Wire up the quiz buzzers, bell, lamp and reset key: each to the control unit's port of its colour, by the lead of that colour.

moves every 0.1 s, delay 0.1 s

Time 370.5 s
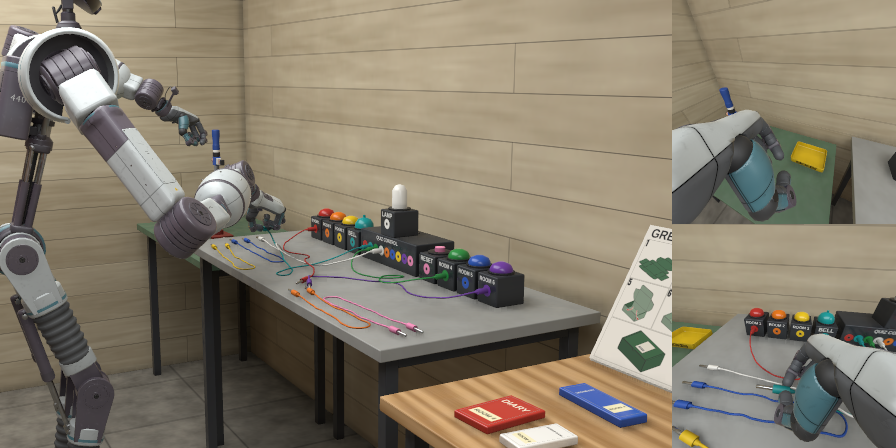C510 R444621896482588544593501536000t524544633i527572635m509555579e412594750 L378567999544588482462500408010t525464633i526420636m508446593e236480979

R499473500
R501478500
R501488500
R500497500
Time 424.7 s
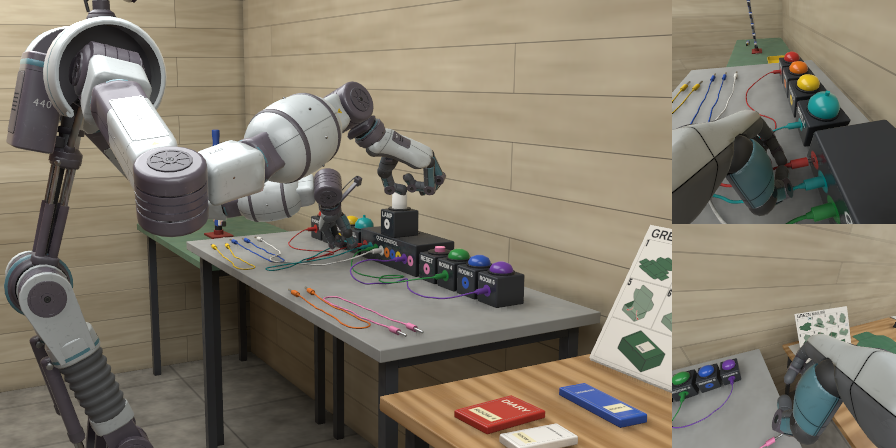C510 R541567690510588546598500479010t524537633i526580635m509554592e437550585 L510635876548587508552479417000t524454633i528435635m508446592e384593846

L504500502i502510494m500500496
L509499504t501489495i501511494m500500496
L512499506t501488494m500500496
L513499507t502488494i501512493m500500496
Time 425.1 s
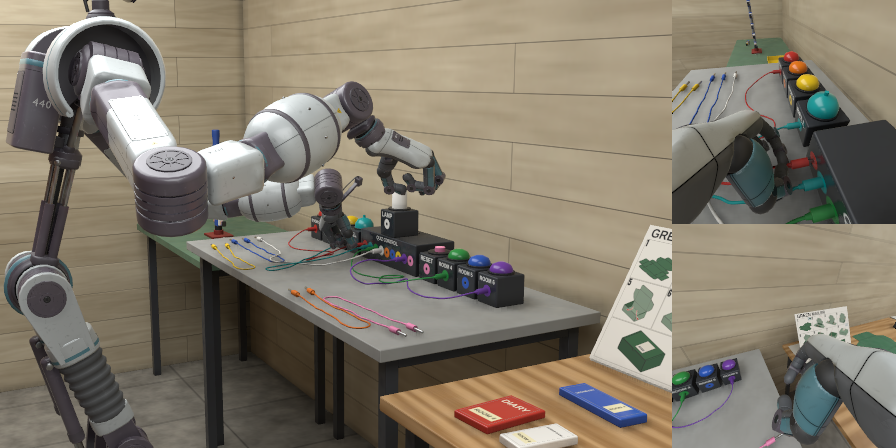C510 R541567690510588546598500479010t524537633i526580635m509554592e437550585 L511635876548587508552479417000t524451632i530437634m508446587e385593846

L514500507t503487494m500500497
L513500506t503487493i503513492m500499498
L511499505t504487493
Lt505486493i503514491
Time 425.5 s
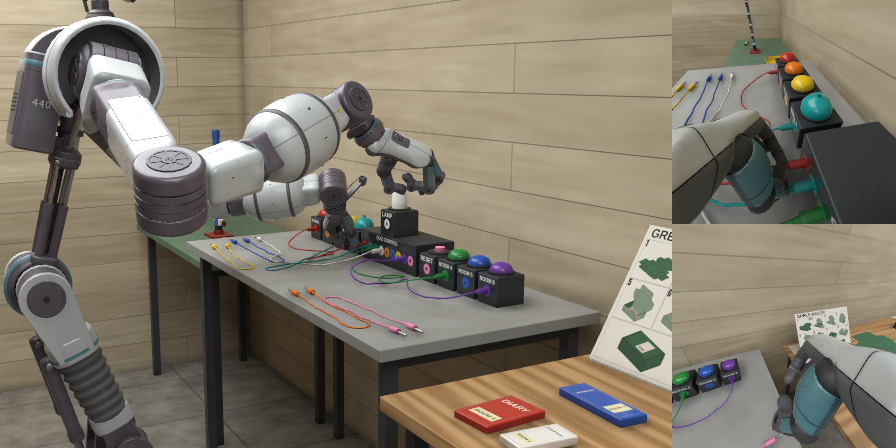C510 R541567690510588546598500479010t524537633i526580635m509554592e437550585 L514635878548587508552479417000t521450632i528437635m509446582e388592845

Li503515491
Li503515490
Lt507485492i503516490
hold
L509500503
L504500501t507484491i503517489
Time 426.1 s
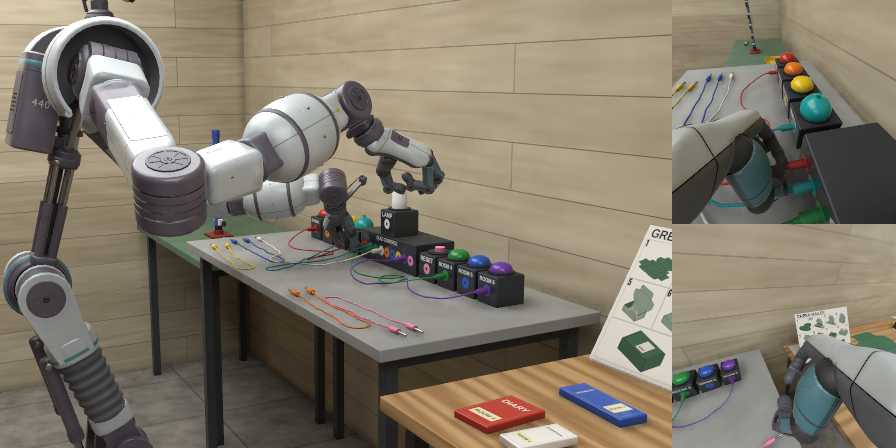C510 R540567690510588546598500479010t524537633i526580635m509554592e437550585 L514635878549587509552479417000t520450632i528436635m509445582e388591845

L500500498
L499501498t507483491i504518488m500500499
L500500498
Lt505490494i502510492m500500502
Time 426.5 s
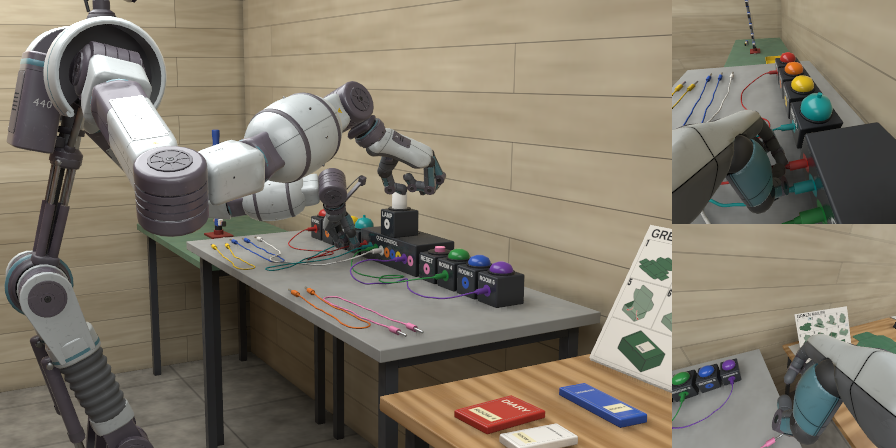C510 R541567691510588546598500478010t524537633i526580635m509554592e437550585 L514635878549587508552479417000t521449632i528438634m509445582e387592845

Lt504504499i500495498m500499505
Lt503514503i498484501m500500508
Lt503515504i497483502m500500508
Lt502512502i497487502m500501506
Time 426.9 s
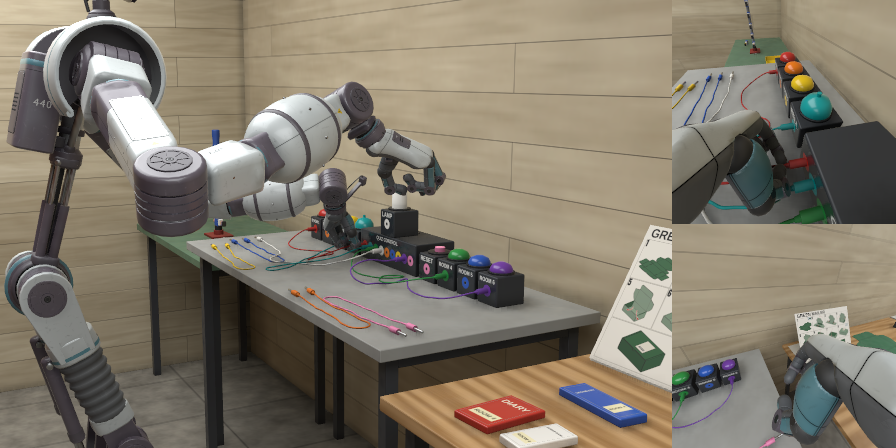C510 R541568690510588546598500478010t524537633i526580635m509554592e437550585 L514635877548587508552479417000t523454632i528431634m509445587e388592845

Lt501507500i499496500
hold
L500499499t500503500i500501500
L498493499i500501500e497497505
